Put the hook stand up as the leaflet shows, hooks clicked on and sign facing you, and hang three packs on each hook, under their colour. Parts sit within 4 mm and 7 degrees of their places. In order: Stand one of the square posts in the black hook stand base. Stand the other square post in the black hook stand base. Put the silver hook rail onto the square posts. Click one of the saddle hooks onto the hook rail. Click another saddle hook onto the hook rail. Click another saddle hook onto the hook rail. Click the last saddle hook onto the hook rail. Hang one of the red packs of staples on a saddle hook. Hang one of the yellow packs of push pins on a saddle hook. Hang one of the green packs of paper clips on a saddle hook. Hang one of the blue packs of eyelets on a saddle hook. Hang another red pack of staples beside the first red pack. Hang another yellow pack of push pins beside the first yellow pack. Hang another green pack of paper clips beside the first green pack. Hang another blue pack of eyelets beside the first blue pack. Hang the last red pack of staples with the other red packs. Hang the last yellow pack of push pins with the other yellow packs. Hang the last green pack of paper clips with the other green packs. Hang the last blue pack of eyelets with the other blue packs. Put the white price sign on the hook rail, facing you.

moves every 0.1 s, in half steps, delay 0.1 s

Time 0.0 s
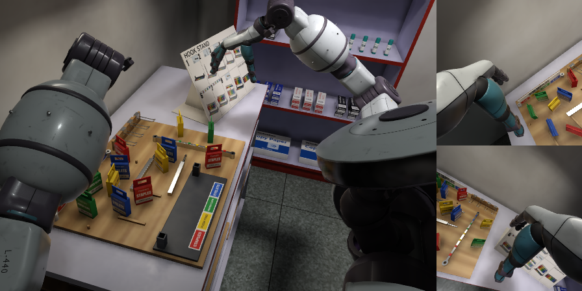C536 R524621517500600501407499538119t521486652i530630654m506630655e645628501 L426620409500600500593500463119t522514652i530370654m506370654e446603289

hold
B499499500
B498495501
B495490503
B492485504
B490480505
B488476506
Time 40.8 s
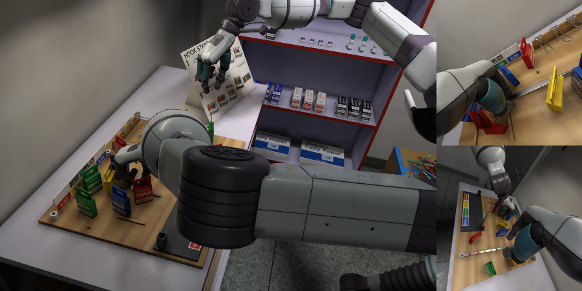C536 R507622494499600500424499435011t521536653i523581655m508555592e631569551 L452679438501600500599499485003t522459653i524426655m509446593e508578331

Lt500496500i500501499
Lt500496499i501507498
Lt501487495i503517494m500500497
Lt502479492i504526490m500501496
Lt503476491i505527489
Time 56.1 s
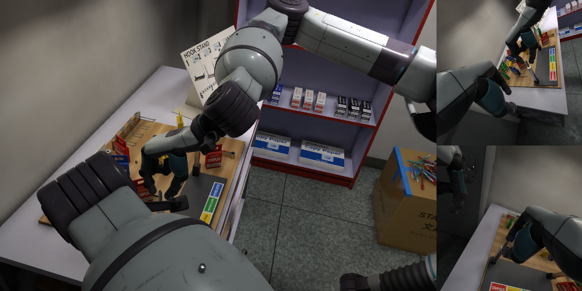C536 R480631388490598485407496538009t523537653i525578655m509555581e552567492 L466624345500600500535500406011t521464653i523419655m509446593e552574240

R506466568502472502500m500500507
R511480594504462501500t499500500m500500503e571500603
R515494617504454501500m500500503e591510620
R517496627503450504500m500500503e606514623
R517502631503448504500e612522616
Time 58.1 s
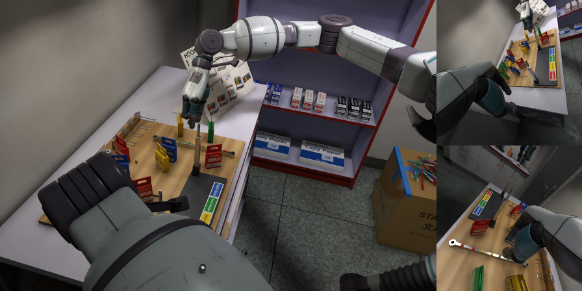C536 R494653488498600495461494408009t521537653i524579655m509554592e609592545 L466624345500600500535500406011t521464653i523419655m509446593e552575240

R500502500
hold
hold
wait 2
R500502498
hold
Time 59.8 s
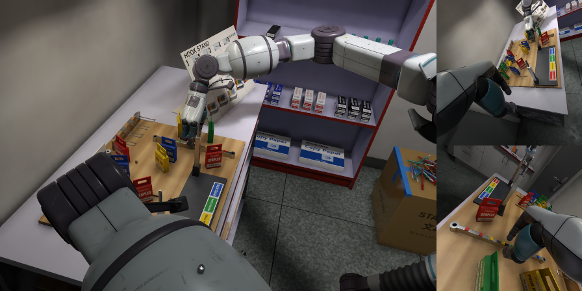C536 R493673489499600495462495408009t521537653i524579655m509554592e606601543 L466624345500600500535500406011t521464653i523419655m509446593e552575240

hold
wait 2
R500504500t500501500i500498500
R498508500t500504500i500494500
R498508500
Rt500504500i501494500
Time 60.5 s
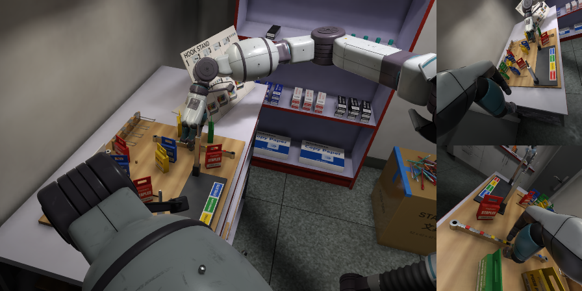C536 R493676489499600496462495408007t522538653i524577655m509554592e606602543 L466624345500600500535500406011t521464653i523419655m509446593e552575240

Rt500504500i501494500
Ri501494500
Rt500504500i501494500
Rt500504500i500499499
Rt500499500i500498499
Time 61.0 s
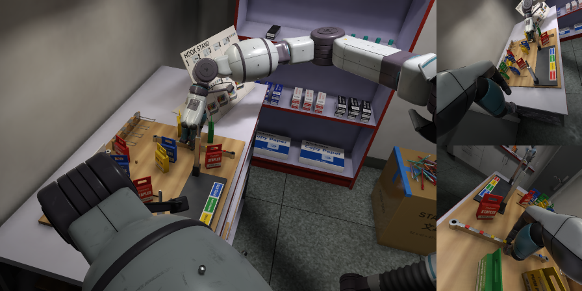C536 R493676489499600496462495408000t522544653i525570656m509554592e606602543 L466624345500600500535500406011t521464653i523419655m509446593e552575240

Rt501510497i502485495m500500499
Rt502522492i504473490m500500496
Rt504531486i507467484
Ri505469484m500500496
Rt503532486i503468484m500500496
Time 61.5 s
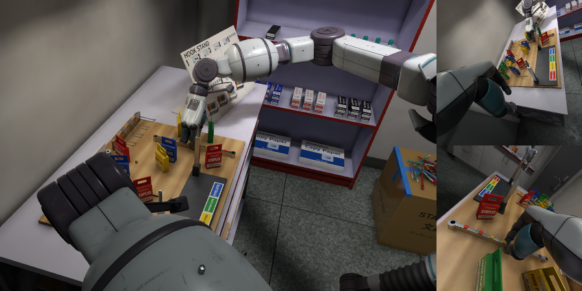C536 R493676489499600496462495408000t522544653i528566655m509554590e606602543 L466624345500600500535500406011t521464653i523419655m509446593e552575240

Rm500500496
R500500500i506469485m500500496
R500498500
R500486500t506532487m500500496
R500470500
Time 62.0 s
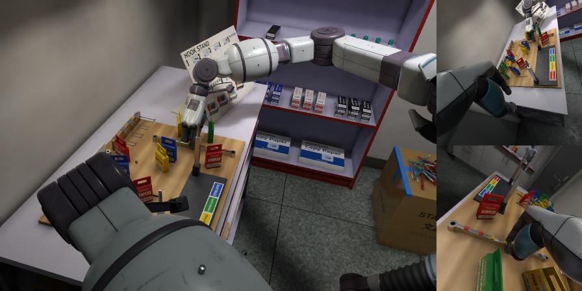C536 R493676489499600496462495408000t520545652i525566655m509554583e606602543 L466624345500600500535500406011t521464653i523419655m509446593e552575240

R500452500e501474504
R500444500m500501498
R500458500
hold
hold
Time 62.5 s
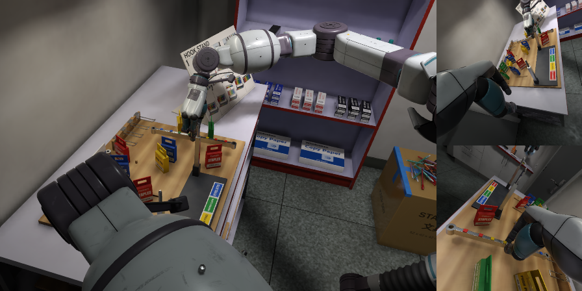C536 R493667489498600496462495408000t520545652i525566655m509555580e607598544 L466624345500600500535500406011t521464653i523419655m509446593e552575240

hold
hold
R498452480500522500500
R497404462500544500500e529446517
R497370452498556502500e538430520
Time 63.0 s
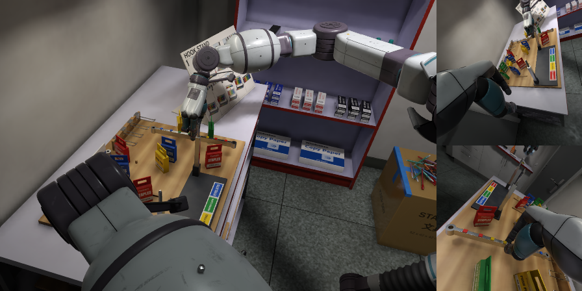C536 R493664488499600496457496410000t520545652i525566655m509555579e608597544 L466624345500600500535500406011t521464653i523419655m509446593e552575240

R499374451498558502500e529432513
R497376452498558502500t508531487e526434510
R495380452498558502500e513430502
R495384450496558503500
R496392442496558503500
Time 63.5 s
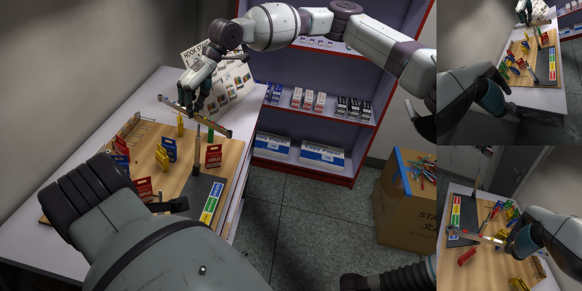C536 R492633476496600497419494441000t520545652i525566655m509555579e614579547 L466624345500600500535500406011t521464653i523419655m509446593e552575240

R497412427498558500500
R495432414498558500500e448440469
R491460394498558500500
R491482382500558502500
R491500372500558502500e383456424
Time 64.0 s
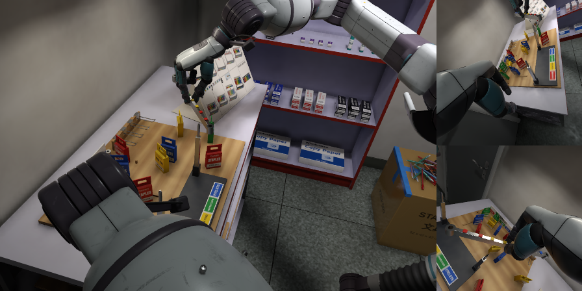C536 R491614460493600496402492483000t520545652i525566655m509555579e605565542 L466624345500600500535500406011t521464653i523419655m509446593e552575240

R491512370500558500500e371458405
R491520372500556500500e369464392
R492532379502552500500t509532486i506469485e373476383
R494538410502540500500
R498546443502526500500
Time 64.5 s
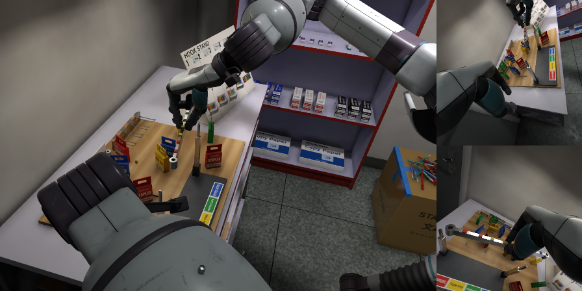C536 R488616426490600499407491536000t520545652i525566655m509555579e575556519 L466624345500600500535500406011t521464653i523419655m509446593e552575240

R500534480
R501514496
hold
hold
hold
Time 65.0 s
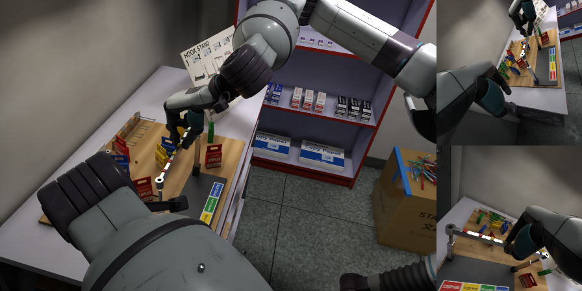C536 R488622420490600501412491546000t520546652i525566655m509555579e567558510 L466624345500600500535500406011t521464653i523419655m509446593e552575240

hold
R500502500
R502504502
R502508502498502502500
R502510500
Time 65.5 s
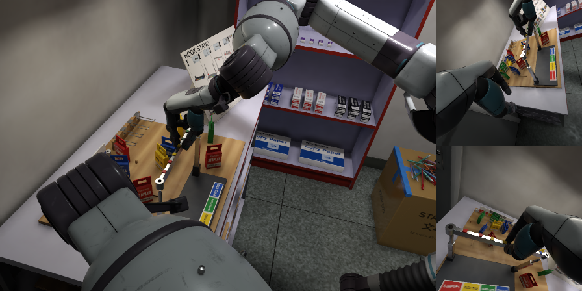C536 R488622419490600501412491546000t520546652i525566655m509555579e567558510 L466624345500600500535500406011t521464653i523419655m509446593e552575240

R502512500
R502512500500502500500
R502512500
R500512500t510532486
R500512500
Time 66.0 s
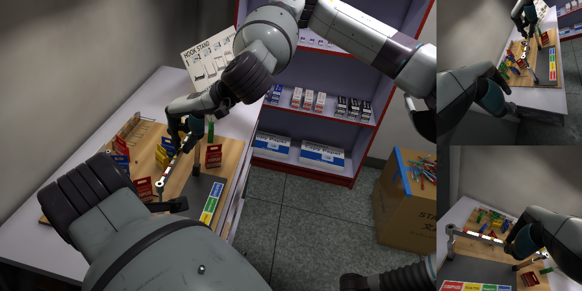C536 R488625419489599500413490548000t520546652i525566655m509555579e566560511 L466624345500600500535500406011t521464653i523419655m509446593e552575240

R500512500e500498500
R500512500
R500510500
R502512500
R502512500
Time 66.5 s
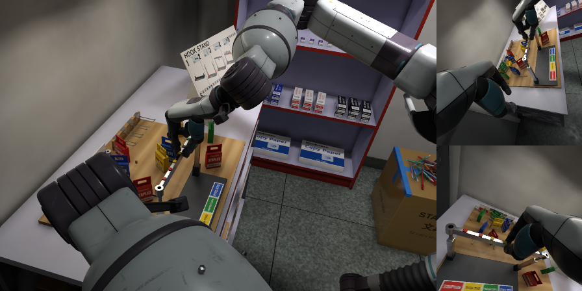C536 R488629419489599500413490548000t521545652i525566655m509555579e566561510 L466624345500600500535500406011t521464653i523419655m509446593e552575240

R500512500
R500510500
R500510500
R500512500
R500512500
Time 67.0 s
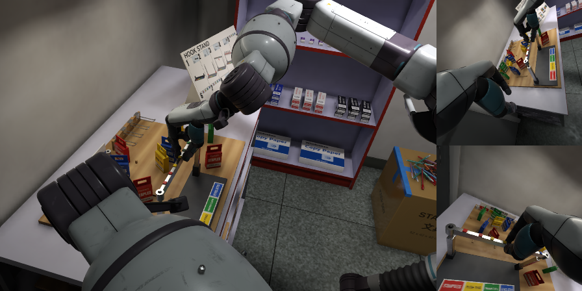C536 R488632419489599500413490548000t521545652i525566655m509555579e565563510 L466624345500600500535500406011t521464653i523419655m509446593e552575240

R500512500
R502512500
R502512500
R500510500
R500510500
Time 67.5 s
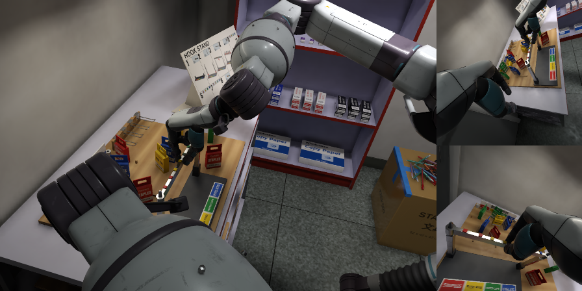C536 R489635419489599500413490548000t521546652i525566655m509555579e565565510 L466624345500600500535500406011t521464653i523419655m509446593e552575240

R500512500
R500512500t511532486i506470486
R500510500e498500500
R502510502e500498500
R500500500e500502500
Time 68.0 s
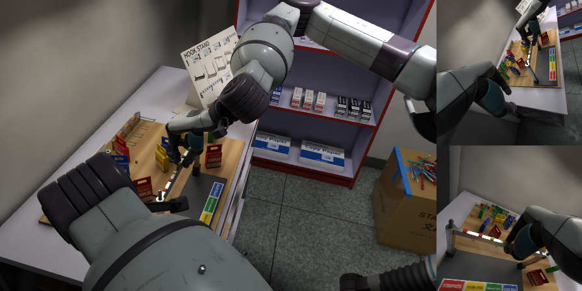C536 R488637419489599500413490548000t521546652i525567655m509555579e564566510 L466624345500600500535500406011t521464653i523419655m509446593e552575240

hold
R498500500
hold
hold
hold
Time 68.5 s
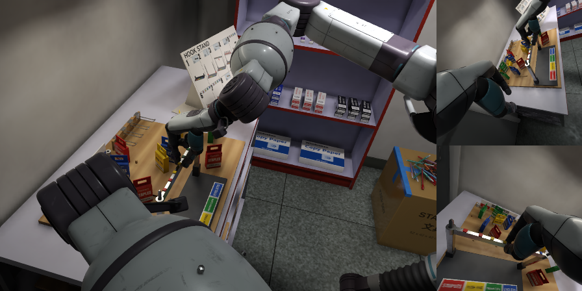C536 R488637419489599500412490547000t521546652i525567655m509555579e564566511 L466624345500600500535500406011t521464653i523419655m509446593e552575240

Rt508523491i504478491
R500498500t502507498i501493498
Rt500499500i500501500
hold
Rt501499500
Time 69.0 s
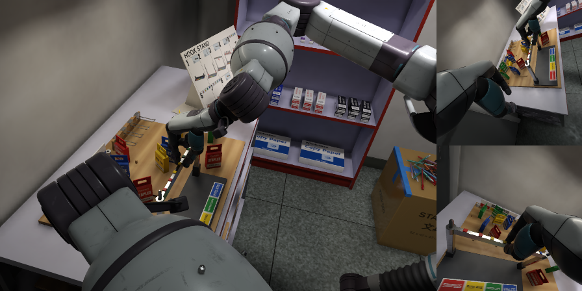C536 R488637419489599500413490547000t521545653i525568656m509555579e565566511 L466624345500600500535500406011t521464653i523419655m509446593e552575240

R500496500i500500499
R498476502t501497499i500503499
R493454507t501493500i499510499m500499505
R473454529500498500500t501489500i498514499m500500503
R451470556500498498500t500491501i498511500m500499508e522488520
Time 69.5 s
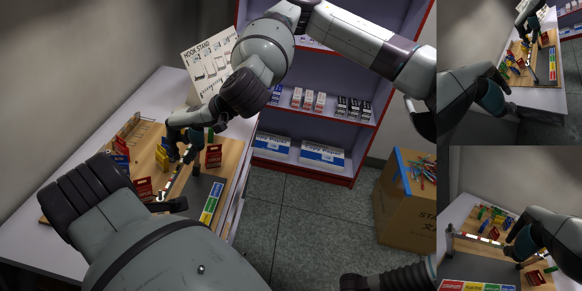C536 R488632420489599500413490548003t521540652i525572655m509555580e565564511 L466624345500600500535500406011t521464653i523419655m509446593e552575240

R429488580499498496500t500496501i499505501m500500505e525500528
R417494592499498496500t500501501e526506530
R414500597499496496500t500502500i500499500m500500503e521510525
R412500597500496498500m500500503e516512520
R412500597500496498500e508516513
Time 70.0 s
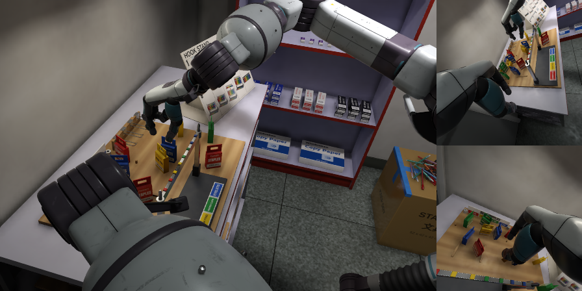C536 R473628436492600500411493546015t521533654i523583655m509555587e571564517 L466624345500600500535500406011t521464653i523419655m509446593e552575240

R414506597500498498500m500500503e504520509
R413510595500498498500e498518502
R417522590500496498500m500500503e493520497
R424544585e486530492
R433564577500496500500
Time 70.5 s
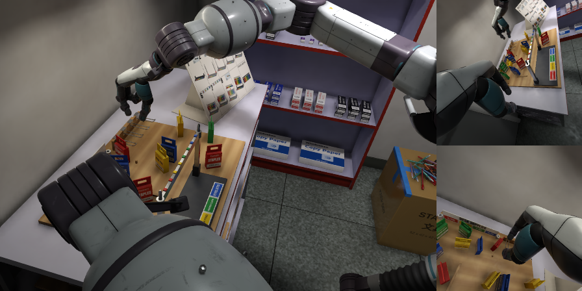C536 R450630462497600499410497543013t521534653i523582655m509554592e571568518 L466624345500600500535500406011t521464653i523419655m509446593e552575240

R437584570500496500500
R443598565502496498500
R444602561502498498500e471556475
R447600556502498498500e470554471
R459596542e477554474
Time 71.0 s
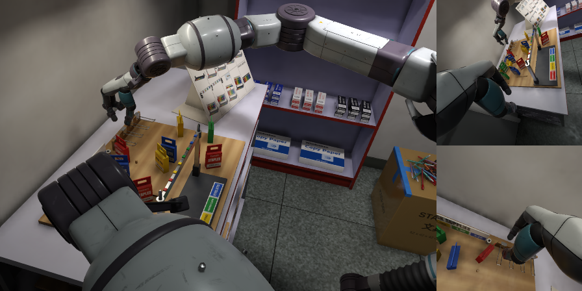C536 R434649480500600499408500540014t521534653i523582655m509554593e565580513 L466624345500600500535500406011t521464653i523419655m509446593e552574240

R474580527500498502500e482546481
R490550512
R499522504
R500502498
hold
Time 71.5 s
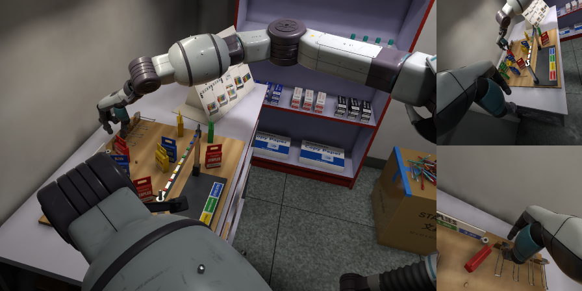C536 R428666486501600499408501539014t521534653i523582655m509554593e561589509 L466624345500600500535500406011t521464653i523419655m509446593e552575240

hold
hold
R498518502t500502500i500499500
R498530502500502500500t500505500i501496500
R498528500
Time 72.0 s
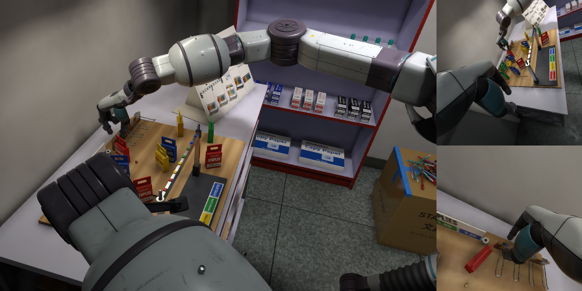C536 R428666486500600499408500539013t521534653i523582655m509554593e561590509 L466624345500600500535500406011t521464653i523419655m509446593e552575240

Rt500504500i500496500
Rt500504500i500496500
Rt500504500i500496500
Rt500504500i501495500
Rt500504500i501495500
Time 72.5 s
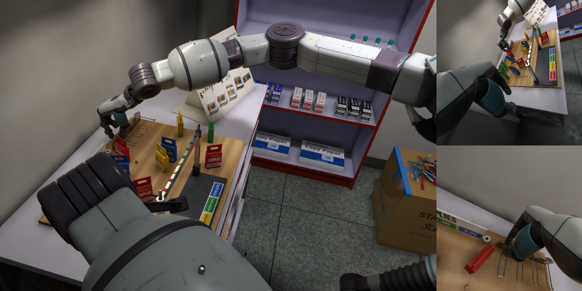C536 R428670486500600499408501540005t521540653i524576655m509554593e561592508 L466624345500600500535500406011t521464653i523419655m509446593e552575240

Rt500504500i500499500
Rt500503499i500497499
Rt501511496i501489496m500500497
Rt502518493i503481493m500499496
Rt502520493i503479492
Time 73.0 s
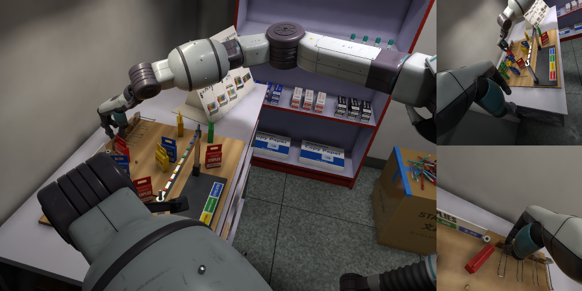C536 R428670486500600499408501540000t521544653i524573655m509554593e561592508 L466624345500600500535500406011t521464653i523419655m509446593e552575240

Rm500500496
R500490500m500500496
R500480500m500500496
R500466500m500500496
R502458500
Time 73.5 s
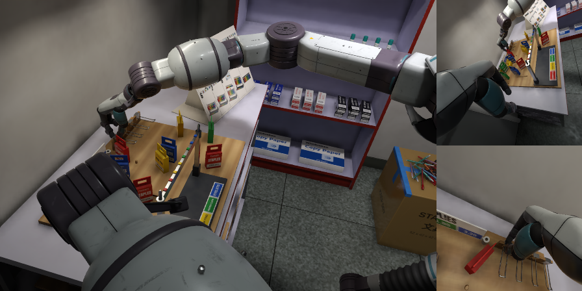C536 R427668486500600499408500540000t521545653i524572655m509554586e561591509 L466624345500600500535500406011t521464653i523419655m509446593e552575240

R504442491498500498500m500500496e503466506
R509426480497498496500e505456505
R519412460494498491500m500500497e502452502
R530408444494498487500e504448499
R537408432491498485500t503519493m500501498
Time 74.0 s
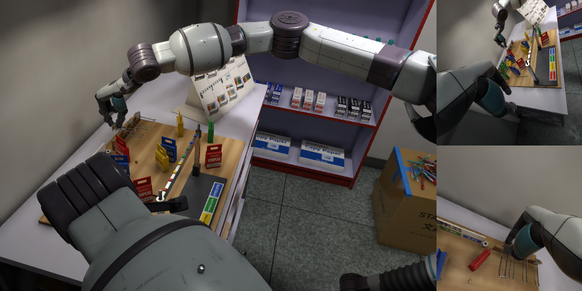C536 R429655484502600498408502539000t521545653i524572655m509554581e562583510 L466624345500600500535500406011t521464653i523419655m509446593e552575240

R538406430491496485500
R540412428489496484500
R541418424489496484500e498456488
R542432419491496483500e495456483
R547450410491496483500
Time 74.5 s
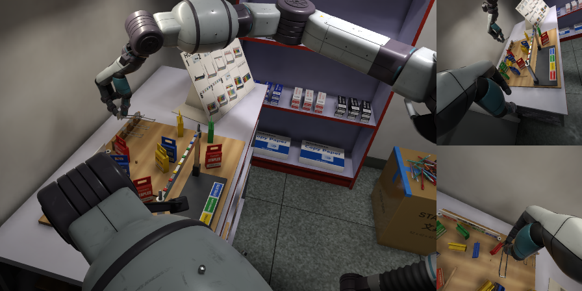C536 R440630464514598490408517536000t521545652i524572655m509555579e562571509 L466624345500600500535500406011t521464653i523419655m509446593e552575240

R551470401491496483500
R557490396491498483500
R556496394491496483500e489494482
R558500394489496484500e486490480
R560502392489496484500
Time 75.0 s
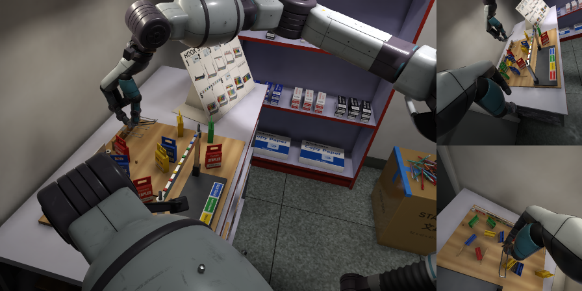C536 R454623440526595484410530531000t521545652i524572655m509555579e560567505 L466624345500600500535500406011t521464653i523419655m509446593e552574240

R559498390491498485500
R559502390491496485500
R559504390489496484500e478504467
R557506396489496484500e480504469
R553506401491498485500e477502463
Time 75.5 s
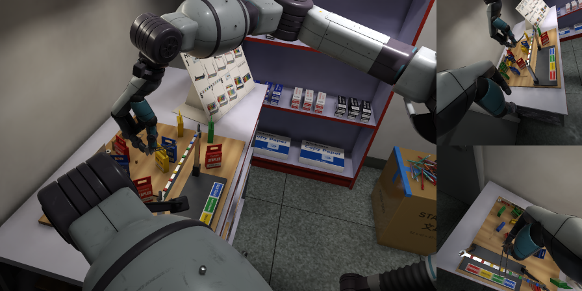C536 R468623416537590478413542526000t521545652i524572655m509555579e556566499 L466624345500600500535500406011t521464653i523419655m509446593e552575240

R542522427494498489500
R524532455495498493500
R509528484
hold
hold
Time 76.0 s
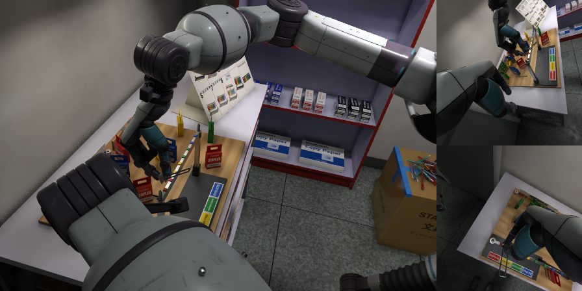C536 R478627397545585474417551522000t521545652i524572655m509555579e552569493 L466624345500600500535500406011t521464653i523419655m509446593e552575240

hold
hold
hold
hold
R498504502504504499500
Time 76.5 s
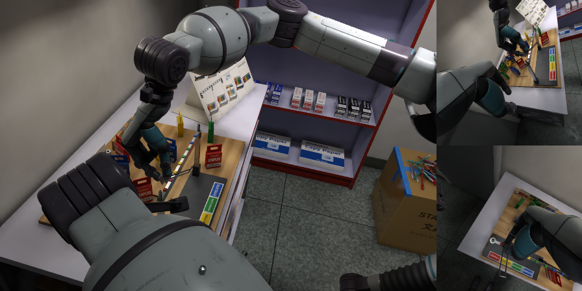C536 R478628397546585473417551521000t521545652i524572655m509555579e552570493 L466624345500600500535500406011t521464653i523419655m509446593e552575240

R498508502508508497500
R500510502508508497500t504518494m500501499
R500512500
R500512500
R500512500
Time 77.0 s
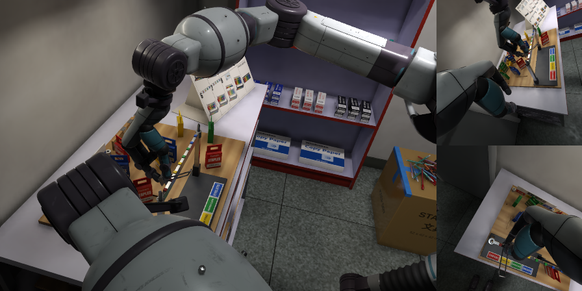C536 R478630397546585475419552527000t521545653i524572655m509556578e551569492 L466624345500600500535500406011t521464653i523419655m509446593e552575240

R502510502
R504506499
R508502499
R509500496
R512500498501500506500
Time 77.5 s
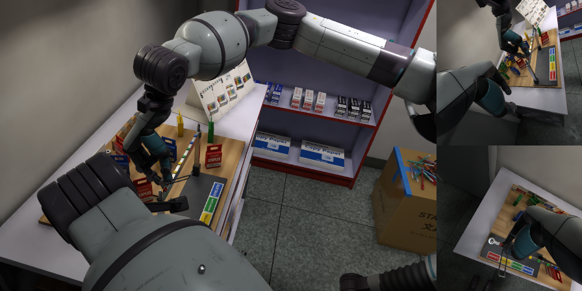C536 R479632397546585475419552527000t521545653i524572655m509556578e551570492 L466624345500600500535500406011t521464653i523419655m509446593e552575240

R514498498506504521500e513474516
R518496497511506537500
R522496496512508547500
R522498496511508549500
R519504494510508547500
